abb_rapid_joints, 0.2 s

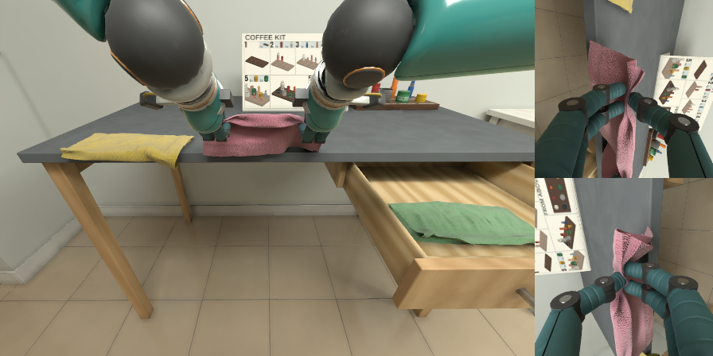R joints 75 42 -75 102 18 -73 -92, 611 -81 936, 83 1 -56, -56 0 -83, 0, tips 0 -5 142, 12 7 144, -12 7 144. L joints 117 33 -130 104 -151 57 136, 603 93 940, 84 1 -54, 54 -1 84, 1, tips 0 12 146, 12 -6 148, -12 -6 147. Torso joints 483. Base. Head 0 32. Camera 198 0 1061, 85 0 -52, 0 -100 0
T_ROB_R: MoveAbsJ [74.9,41.5,-74.6,101.7,18.5,-73.2,-92.2], vmax, fine, tool0;
T_ROB_R: g_MoveTo 0.0;
T_ROB_R: Set_thumb [0.0,-5.0,142.0];
T_ROB_R: Set_index [11.5,7.4,144.2];
T_ROB_R: Set_middle [-11.5,7.2,144.3];
T_ROB_L: MoveAbsJ [116.6,33.3,-130.2,104.3,-151.4,56.9,135.7], vmax, fine, tool0;
T_ROB_L: g_MoveTo 1.1;
T_ROB_L: Set_thumb [0.0,12.0,146.3];
T_ROB_L: Set_index [11.5,-6.2,148.3];
T_ROB_L: Set_middle [-11.5,-6.2,147.2];
Set_torso [483.2];
Set_base [0.0,0.0,0.0];
Set_head [0.1,31.6];

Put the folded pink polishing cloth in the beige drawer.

T_ROB_R: MoveAbsJ [76.2,45.0,-72.9,105.7,25.0,-75.0,-94.4], vmax, fine, tool0;
T_ROB_R: Set_thumb [0.0,10.4,133.4];
T_ROB_R: Set_index [11.5,-5.2,138.3];
T_ROB_R: Set_middle [-11.5,-5.5,138.4];
T_ROB_L: MoveAbsJ [118.7,34.6,-127.1,106.2,-144.5,55.9,130.3], vmax, fine, tool0;
T_ROB_L: g_MoveTo 0.0;
T_ROB_L: Set_thumb [0.0,-15.4,131.1];
T_ROB_L: Set_index [11.5,17.0,136.0];
T_ROB_L: Set_middle [-11.5,14.0,136.1];
